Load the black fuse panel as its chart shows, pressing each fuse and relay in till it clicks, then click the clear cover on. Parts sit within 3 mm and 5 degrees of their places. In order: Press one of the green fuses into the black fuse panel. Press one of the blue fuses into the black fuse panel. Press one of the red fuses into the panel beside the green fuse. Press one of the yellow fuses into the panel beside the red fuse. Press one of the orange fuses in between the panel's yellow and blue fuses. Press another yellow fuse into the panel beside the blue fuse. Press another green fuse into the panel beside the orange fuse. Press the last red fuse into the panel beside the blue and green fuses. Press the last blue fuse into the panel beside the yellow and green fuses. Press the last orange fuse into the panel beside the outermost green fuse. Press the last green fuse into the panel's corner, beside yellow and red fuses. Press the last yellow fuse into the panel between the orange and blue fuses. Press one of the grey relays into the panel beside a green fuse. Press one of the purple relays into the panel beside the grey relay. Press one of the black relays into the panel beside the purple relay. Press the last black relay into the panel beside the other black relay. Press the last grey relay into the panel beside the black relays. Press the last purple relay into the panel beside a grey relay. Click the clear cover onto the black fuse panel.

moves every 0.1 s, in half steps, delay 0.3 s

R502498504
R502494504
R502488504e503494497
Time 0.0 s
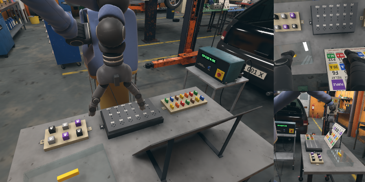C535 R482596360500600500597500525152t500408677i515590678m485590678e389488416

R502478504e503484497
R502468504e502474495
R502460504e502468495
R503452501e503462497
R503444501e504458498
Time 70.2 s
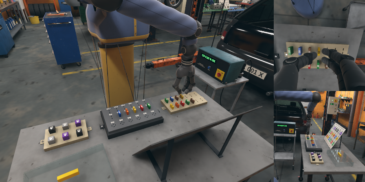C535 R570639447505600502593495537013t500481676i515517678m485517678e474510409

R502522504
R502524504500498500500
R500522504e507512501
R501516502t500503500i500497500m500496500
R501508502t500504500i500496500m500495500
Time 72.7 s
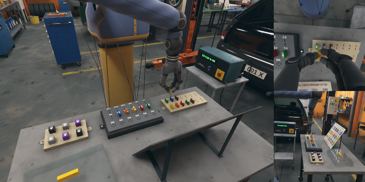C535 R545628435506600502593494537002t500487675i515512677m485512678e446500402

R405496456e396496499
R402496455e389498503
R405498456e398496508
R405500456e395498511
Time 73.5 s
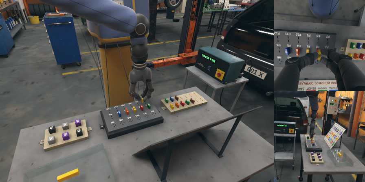C535 R504628415506600502593494537002t500487675i515512677m485512678e402496401

R410500458e409502527
R419502463e426504525
R435508468e441508521
R452516478e458512515
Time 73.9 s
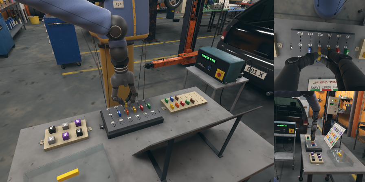C535 R483628405506600502593494537002t500487675i515512677m485512678e381496406

R475522489e477516506
R493522499e496516500
R501514502e499510498
R502508504e497508499
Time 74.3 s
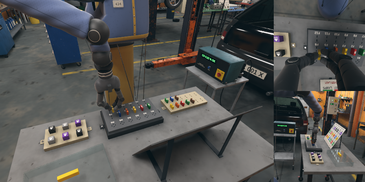C535 R469630398506600503593493537002t500487675i515512677m485512678e368497410

R502502504e496506500
Re500506500
hold
hold
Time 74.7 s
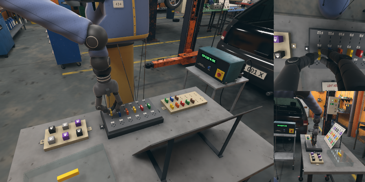C535 R467634397506600502593494537002t500487675i515512677m485512678e368499410

hold
hold
hold
R502504504500502500500
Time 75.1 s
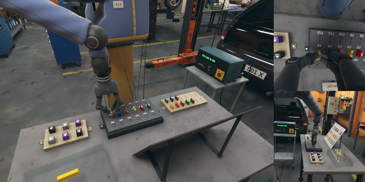C535 R467634397506600502593494537002t500487675i515512677m485512678e368499410

R502508504500504500500
R502510504
R502506504500502500500
R502508504
R502510504
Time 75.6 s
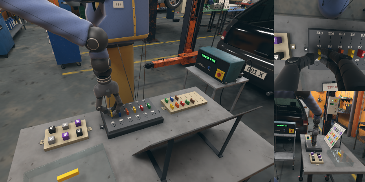C535 R468636397505600502593494536002t500487675i515512677m485512678e368500410

hold
Rt500525487i500479490m500478489
hold
hold
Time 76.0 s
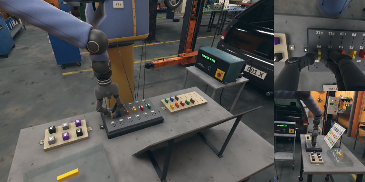C535 R468638397506600502593494535002t500487675i515512677m485512678e369502409

R499508503
R499516503
R502518504
R502518504
R499518503
hold
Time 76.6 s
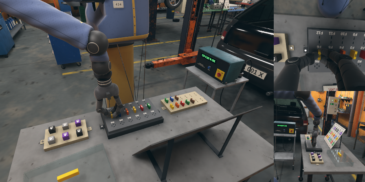C535 R468639397506600502593494535002t500487675i515512677m485512677e369503409

hold
R501504502t500520490i500484493m500484493e504498498
R501500502t500507497i500494498m500494498
R501498502t500499500i500501500m500501500
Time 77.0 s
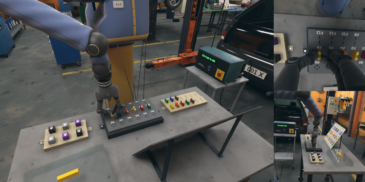C535 R468640397506600502593494535002t500487675i515512677m485512677e369504409

Rt500498500i500502500m500502500
R499496503t500497500i500503500m500503500
R500492504i500503500
R502480504m500502500
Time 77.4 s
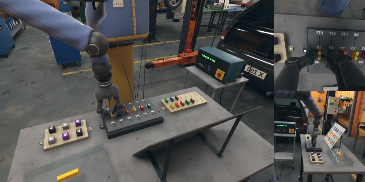C535 R468640397506600503593494535005t500486675i515513677m485513678e370502409

R504468505t500501500i500501500m500501500
R518460509t500500501
R538458515t500499501i500501501
R570470523e559486479
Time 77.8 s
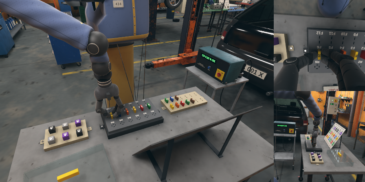C535 R468639397506600502593494535010t500483675i515516677m485516678e369502409

R593484530t500499500m500501500e586494471
R607494536e594502470
R605498537500498500500t500499500e594506474
R603498536e596508478
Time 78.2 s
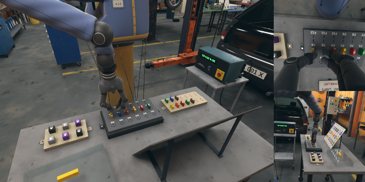C535 R475631400506600502593494535012t500482676i515517678m485516678e375498407

R603496536e602508482
R604496538e599510485
R603498536e599512490
R605498537e605512493
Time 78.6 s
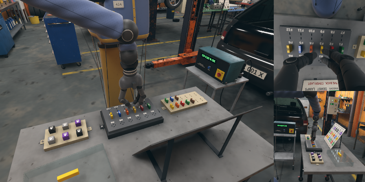C535 R497631407505600502593495536013t500481676i515517678m485517678e397498402

R604498535e598512497
R605498537e598510501
R603498536
R605496537
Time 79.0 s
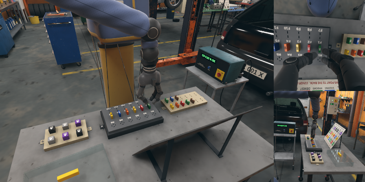C535 R519631415505600502593495536013t500481676i515517678m485517678e419499400

R603496536500498500500
R605498537e603508518
R605498537
R597502534497500499500
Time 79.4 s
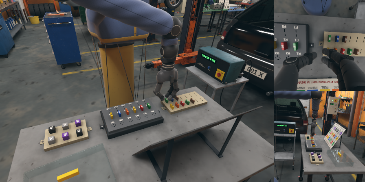C535 R542631422505600502593495536013t500481676i515517678m485517678e441501401

R587506530
R569516525
R553522520e552520518
R530524513
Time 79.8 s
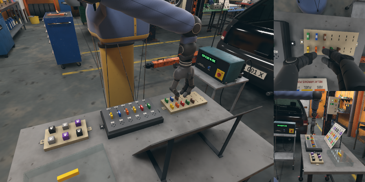C535 R564631430504600502593495537013t500481676i515517678m485517678e463503406

R512522508
R503518503
R501510502
hold
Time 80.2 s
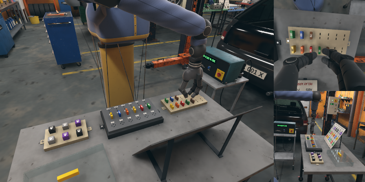C535 R575636433504600502593495537013t500481676i515517678m485517678e475507410

hold
hold
hold
hold
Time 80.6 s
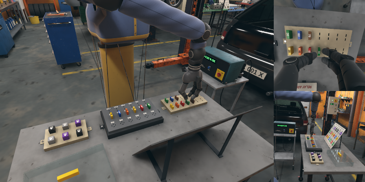C535 R575639434505600502593495537013t500481676i515517678m485517678e475509410

R501508502
R501516502500498500500
R502524504
R502524504
R502522504
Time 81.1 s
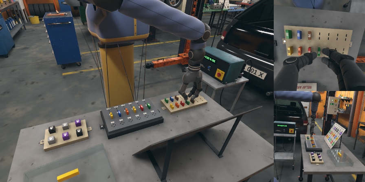C535 R575640433505600502593495537013t500481676i515517678m485517678e475510410

R501516502t500504500i500495499m500497500
R501508502i500494499m500496500
R499502503t500504500i500495500m500496500
Ri500496500m500496500
